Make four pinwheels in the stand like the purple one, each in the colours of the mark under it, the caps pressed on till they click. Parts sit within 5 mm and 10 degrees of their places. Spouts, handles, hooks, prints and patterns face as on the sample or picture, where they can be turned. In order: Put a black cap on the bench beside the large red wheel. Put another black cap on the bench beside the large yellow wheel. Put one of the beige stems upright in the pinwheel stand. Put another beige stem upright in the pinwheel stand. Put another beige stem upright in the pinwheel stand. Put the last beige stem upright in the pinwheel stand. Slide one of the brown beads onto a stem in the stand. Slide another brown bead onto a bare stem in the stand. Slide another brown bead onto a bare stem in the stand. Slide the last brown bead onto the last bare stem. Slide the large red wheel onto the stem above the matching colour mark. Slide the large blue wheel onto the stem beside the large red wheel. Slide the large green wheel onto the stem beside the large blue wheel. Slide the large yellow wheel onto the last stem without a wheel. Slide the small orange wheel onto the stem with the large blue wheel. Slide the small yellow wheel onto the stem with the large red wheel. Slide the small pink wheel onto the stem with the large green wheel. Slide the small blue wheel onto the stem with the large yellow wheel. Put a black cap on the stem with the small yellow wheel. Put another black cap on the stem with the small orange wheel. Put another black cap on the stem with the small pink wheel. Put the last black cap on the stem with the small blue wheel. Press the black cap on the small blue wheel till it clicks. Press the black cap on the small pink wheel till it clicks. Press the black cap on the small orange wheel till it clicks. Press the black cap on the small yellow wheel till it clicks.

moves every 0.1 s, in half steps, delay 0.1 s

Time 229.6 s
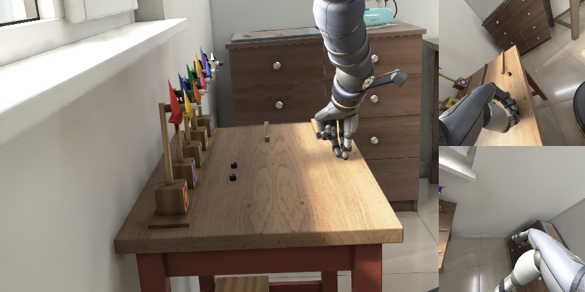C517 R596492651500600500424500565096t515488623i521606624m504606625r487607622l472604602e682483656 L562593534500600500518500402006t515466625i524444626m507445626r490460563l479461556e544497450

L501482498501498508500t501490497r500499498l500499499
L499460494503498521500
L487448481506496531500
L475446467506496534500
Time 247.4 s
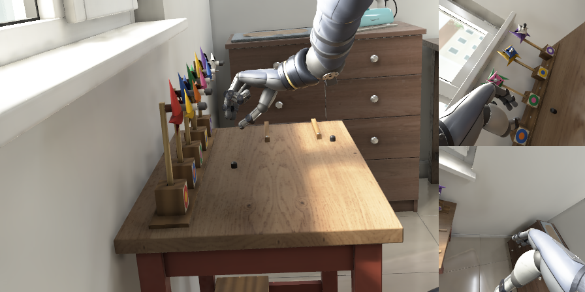C517 R596492651500600500424500565096t515488623i521606624m504606625r487607622l472604602e682483656 L505566521441581499562544436019t515470624i524436625m507436625r490460566l478461559e550493438

L488526527501494464500
L488528524504494464500
L489530522504494464500e481500526
L489532522502494466500
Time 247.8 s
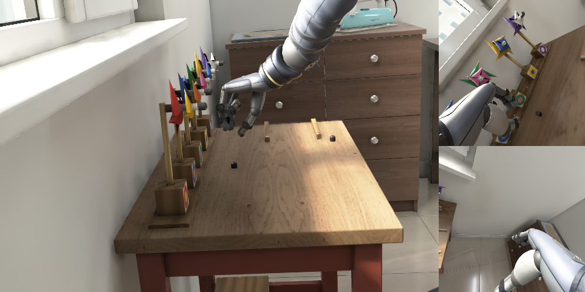C517 R596492651500600500424500565096t515488623i521606624m504606625r487607622l472604602e682483656 L504573528469595498576524439019t515470624i524436625m507436625r490460566l478461559e548494443

L489532520503494468500
L493532515503494471500
L495528509503496477500
L496520505501498486500
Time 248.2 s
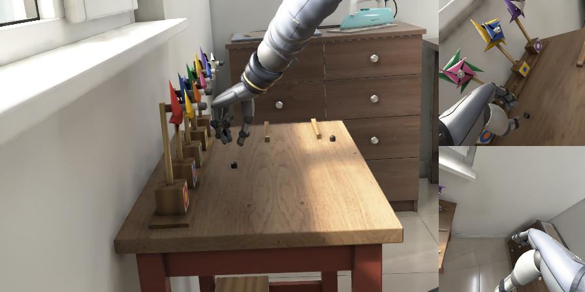C517 R596492651500600500424500565096t515488623i521606624m504606625r487607622l472604602e682483656 L502581532493600499582506443019t515470624i524436625m507436625r490460566l478461559e544495449

L498510499501500493500
L500504500500500497500
hold
hold
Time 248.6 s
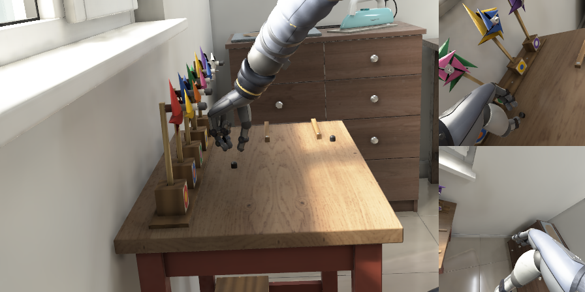C517 R596492651500600500424500565096t515488623i521606624m504606625r487607622l472604602e682483656 L502583532500600500583500444019t515470624i524436625m507436625r490460566l478461559e543496451

L500512500
L498528499
L498536499
L500536500
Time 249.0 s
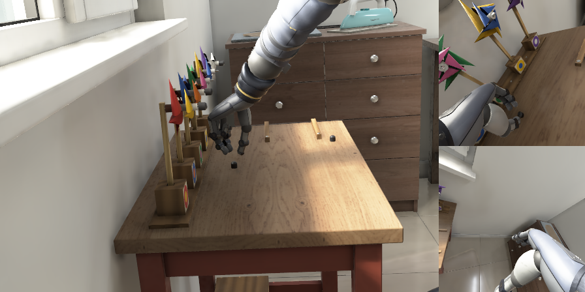C517 R596492651500600500424500565096t515488623i521606624m504606625r487607622l472604602e682483656 L502587533500600500583500444019t515470624i524436625m507436625r490460566l478461559e543498452

L500528500
L501520498
L500510500502500501500
hold
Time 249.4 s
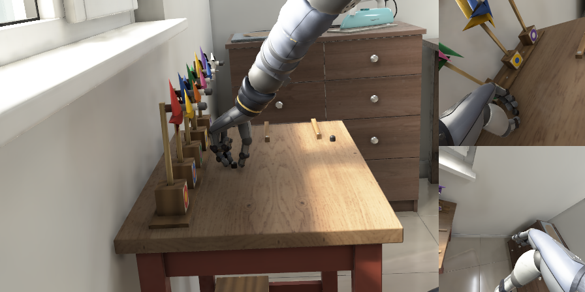C517 R596492651500600500424500565096t515488623i521606624m504606625r487607622l472604602e682483656 L502593532500600500583500444019t515470624i524436625m507436625r490460566l478461559e544501454

hold
Lt500497500i500504500m500504500
Lt500496500i500505500m500505500
Li500505500m500505500
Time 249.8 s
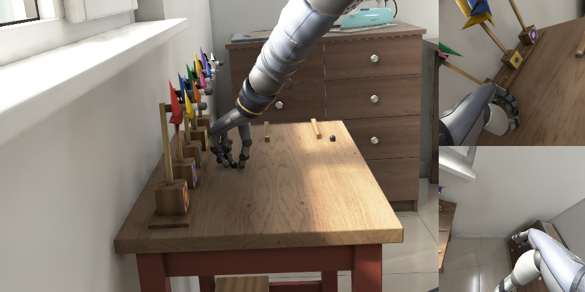C517 R596492651500600500424500565096t515488623i521606624m504606625r487607622l472604602e682483656 L502593532500600500583501444017t515470624i524438626m507437625r490460566l478461559e544502454

Lt500496500i500506500m500505500
Lt500497500i500506500m500505500
Lt500497500i500506500m500505500
Lt500499500i499502500m500501500
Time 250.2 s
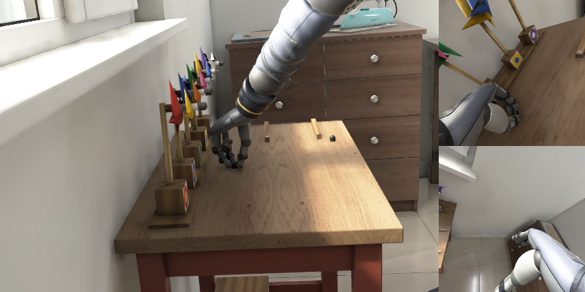C517 R596492651500600500424500565096t515488623i521606624m504606625r487607622l472604602e682483656 L502593532500600500583501444008t515467624i524444626m507443626r490460566l478461559e544501454

Lt501494499i499502499m499502499r500500499l501500499
Lt501493498m499502498r500500497l501500497
Lt501492498i499504499m500504499
Li499505499r500500497
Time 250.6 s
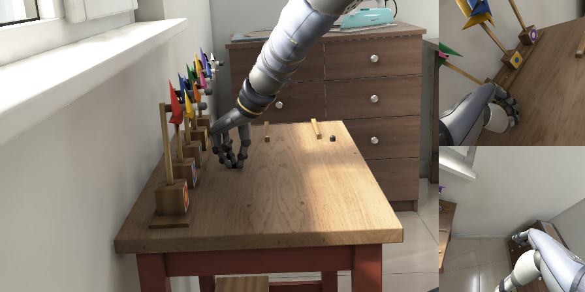C517 R596492651500600500424500565096t515488623i521606624m504606625r487607622l472604602e682483656 L502593532500600500583501444007t515466625i524444626m506444625r490460565l479461558e544501454

Lr500500497l500499498
Lm500504498
L501498498499502502500
L503482500498502509500r500499498l500499498
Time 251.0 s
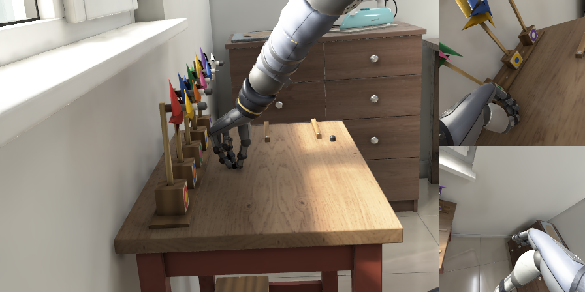C517 R596492651500600500424500565096t515488623i521606624m504606625r487607622l472604602e682483656 L502593532499600500583501444006t515466625i524445626m507444626r490460561l479460555e544501454

L504462501499502520500
L506448502499504530500
L509446502496506536500
L512450502495506537500
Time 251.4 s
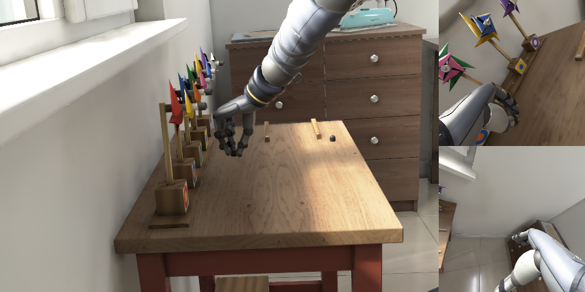C517 R596492651500600500424500565096t515488623i521606624m504606625r487607622l472604602e682483656 L502585532482598499580514441006t515466625i524445626m507444626r490459559l478459553e545500450

L509456502497506539500
L510458503498506537500
L513460503498506537500e503502497
L512464502497506539500
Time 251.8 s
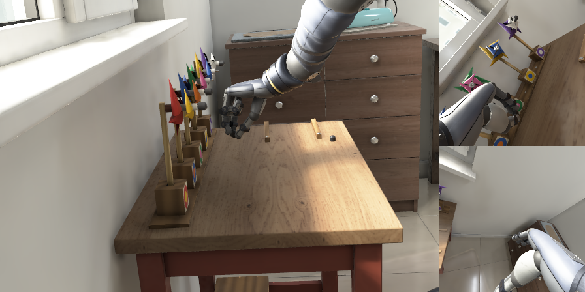C517 R596492651500600500424500565096t515488623i521606624m504606625r487607622l472604602e682483656 L504574533455589498570534438006t515466625i524445626m507444626r490459559l478459553e547501447

L510466503495506537500
L512470502495506537500
L510468503497506539500
L510470503497506539500
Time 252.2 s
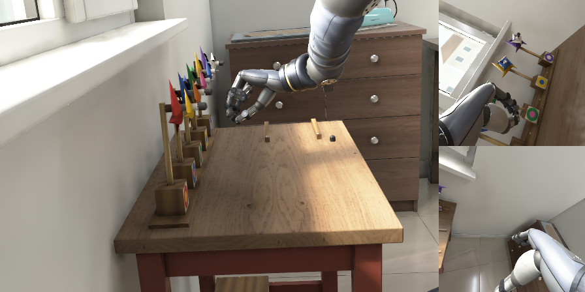C517 R596492651500600500424500565096t515488623i521606624m504606625r487607622l472604602e682483656 L505566533431572499555551433006t515466625i524445626m507444626r490459559l478459553e548502447

L509470502497506539500
L507472501495506537500
L507472501496506536500
L506472502498506537500
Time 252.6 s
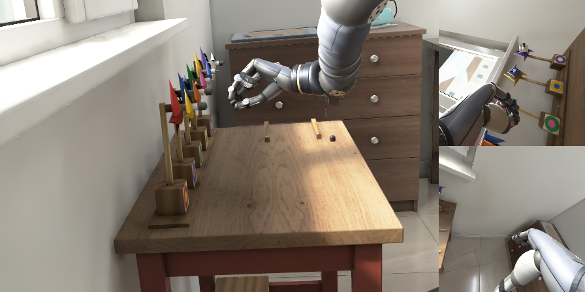C517 R596492651500600500424500565096t515488623i521606624m504606625r487607622l472604602e682483656 L506559534415553500538561430006t515466625i524445626m507444626r490459559l478459553e549506448

L503472503497506539500
L502474501497506539500
L499476502495506537500
L490480502496506536500
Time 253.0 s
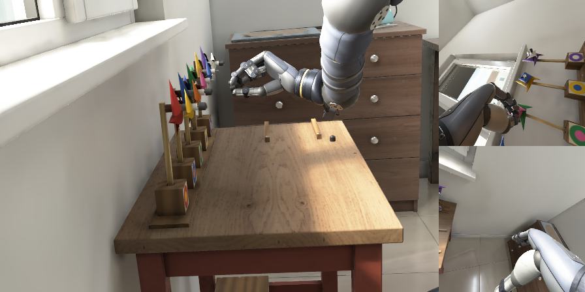C517 R596492651500600500424500565096t515488623i521606624m504606625r487607622l472604602e682483656 L507552534404526504516567428006t515466625i524445626m507444626r490459559l478459553e550508449

L482484503497506532500e494504516
L477492502498504524500
L476498501499502517500
L484502500
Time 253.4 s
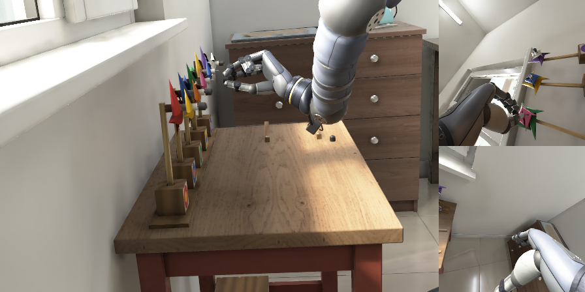C517 R596492651500600500424500565096t515488623i521606624m504606625r487607622l472604602e682483656 L503548535400502508495567426006t515466625i524445626m507444626r490459559l478459553e549509451

hold
hold
hold
L492498501500502500500
L484498500498504499500
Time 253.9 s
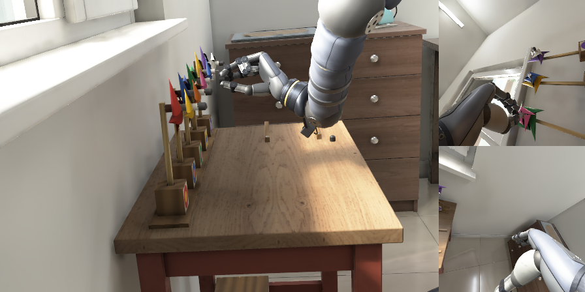C517 R596492651500600500424500565096t515488623i521606624m504606625r487607622l472604602e682483656 L501548535400500508494567426006t515466625i524445626m507444626r490459559l478459553e549510452

L482498500500504497500
L484498500
L486498501
L489500501
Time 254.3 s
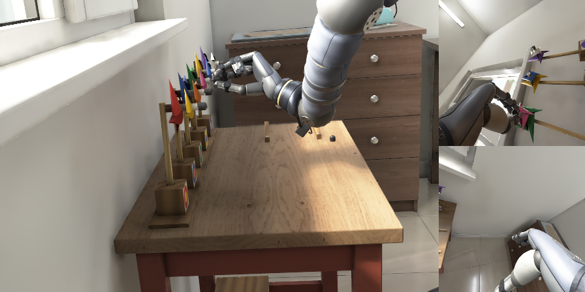C517 R596492651500600500424500565096t515488623i521606624m504606625r487607622l472604602e682483656 L498547536401501510493567426006t515466625i524445626m507444626r490459559l478459553e548509452

hold
L497500500
hold
L500500500
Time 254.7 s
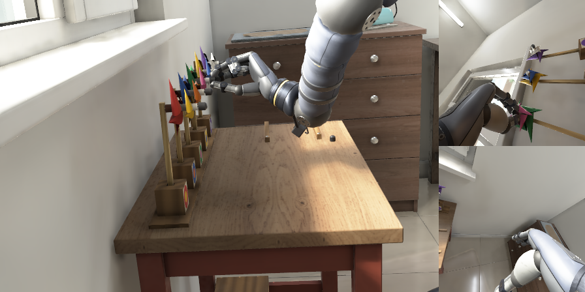C517 R596492651500600500424500565096t515488623i521606624m504606625r487607622l472604602e682483656 L496547536401501510493567426006t515466625i524445626m507444626r490459559l478459553e548509452

Lt500495499i500503499m499502499r500499500
Lt500498500i500501500m500501500
Lt500501500i500499500m500499500r500501500
Lt500502500i499498500m501498500r500501500
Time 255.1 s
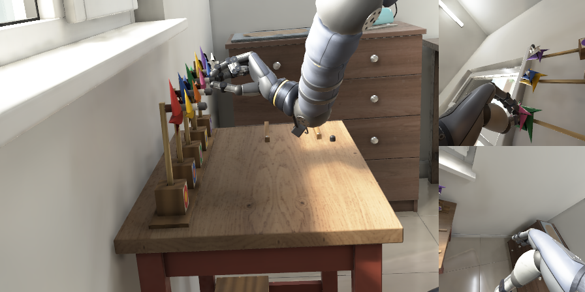C517 R596492651500600500424500565096t515488623i521606624m504606625r487607622l472604602e682483656 L496547536401501510493567426007t515467625i524445627m507444626r490458559l478459553e548509452

Lt500503500i499496500m500497500
Lt500504500i500495500m500496500
Lt500505499i500491499m500493499r500500502l500500502
Lt500502499i500494499m500495499r500500504l500500503
